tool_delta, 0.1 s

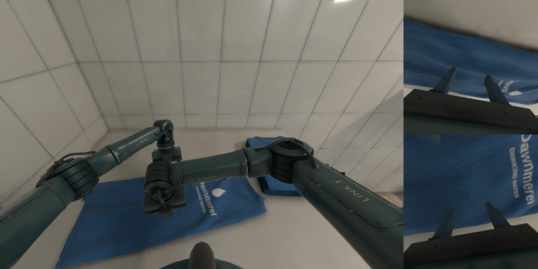R -106 487 235, -3 99 10, 97 1 23, 66. L -129 494 378, 9 90 -43, 98 0 21, 66. Base. Head 0 36. Camera 1347, 0 59 81, 100 0 0

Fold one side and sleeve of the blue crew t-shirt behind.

R501500501500500500500 L500499501500500500500 B500500500 E501500
